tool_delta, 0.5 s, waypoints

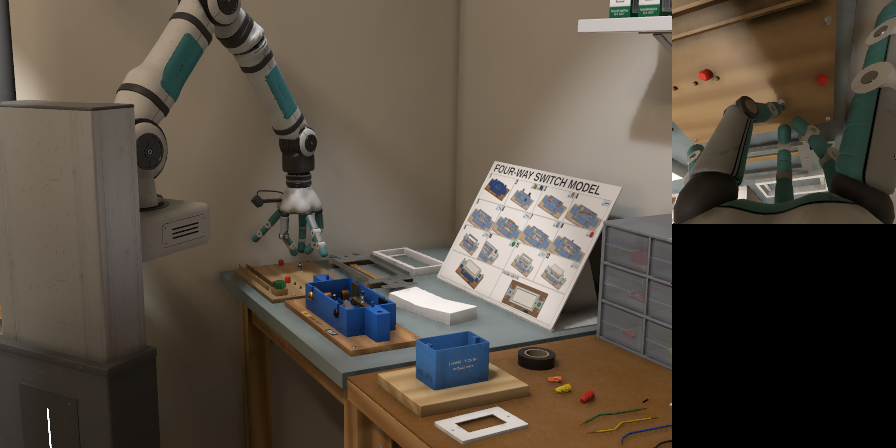R -88 470 1989, 0 100 0, 68 0 74, 19, tips 0 -17 147, 113 -37 129, 10 14 147, -10 14 147, -113 -37 129. Base. Camera 521, 0 20 98, 100 1 0

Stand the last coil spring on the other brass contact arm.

R498499519500500500507t500496500i500500500m502503500r498503500l499499500 B500500500
